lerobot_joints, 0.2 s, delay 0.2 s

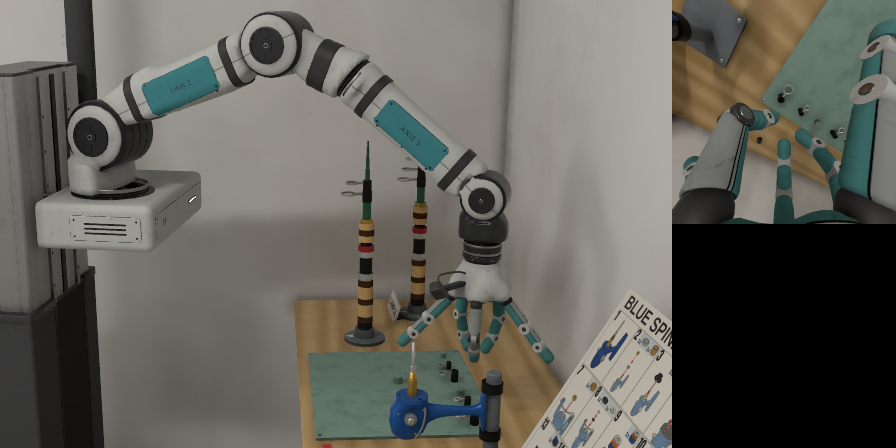R joints 12 57 71 0 53 -95, 703 -135 132, -1 1 -100, 13 99 1, 30, tips 0 -23 147, 113 -37 129, 13 18 146, -13 19 147, -113 -37 129. Torso joints 744. Camera 629 -1504 681, -11 96 -25, 99 11 1
{"j1.pos": 12.0, "j2.pos": 56.9, "j3.pos": 71.3, "j4.pos": 0.3, "j5.pos": 52.5, "j6.pos": -94.9, "grip.pos": 19, "thumb_x.pos": 0.0, "thumb_y.pos": -23.0, "thumb_z.pos": 146.6, "index_x.pos": 112.5, "index_y.pos": -36.9, "index_z.pos": 129.4, "middle_x.pos": 13.2, "middle_y.pos": 18.1, "middle_z.pos": 146.2, "ring_x.pos": -13.4, "ring_y.pos": 18.7, "ring_z.pos": 146.9, "little_x.pos": -112.6, "little_y.pos": -36.8, "little_z.pos": 129.3, "t1.pos": 744.0}

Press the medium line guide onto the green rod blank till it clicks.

{"j1.pos": 12.6, "j2.pos": 64.1, "j3.pos": 67.5, "j4.pos": 0.1, "j5.pos": 48.7, "j6.pos": -95.3, "grip.pos": 19, "thumb_x.pos": 0.0, "thumb_y.pos": -23.0, "thumb_z.pos": 146.6, "index_x.pos": 112.5, "index_y.pos": -36.8, "index_z.pos": 129.5, "middle_x.pos": 13.7, "middle_y.pos": 18.7, "middle_z.pos": 146.4, "ring_x.pos": -13.4, "ring_y.pos": 18.9, "ring_z.pos": 146.3, "little_x.pos": -112.2, "little_y.pos": -36.4, "little_z.pos": 129.6, "t1.pos": 744.1}
